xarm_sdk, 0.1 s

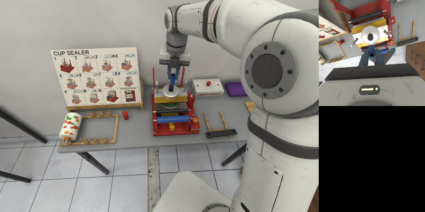R 396 425 314, 0 -1 -100, 50 -86 0, 19. Base. Head 36 53. Camera -17 194 736, 48 35 -80, 59 -81 0
arm.set_servo_cartesian([395.6, 424.9, 313.7, 179.8, 0.4, 30.2])
arm.set_gripper_position(145)
base.move(0.0, 0.0, 0.0)
head.move(36.3, 53.4)

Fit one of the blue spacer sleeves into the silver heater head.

arm.set_servo_cartesian([377.1, 472.0, 323.4, 180.3, 0.0, 37.2])
arm.set_gripper_position(66)
base.move(-0.2, 0.0, 0.0)
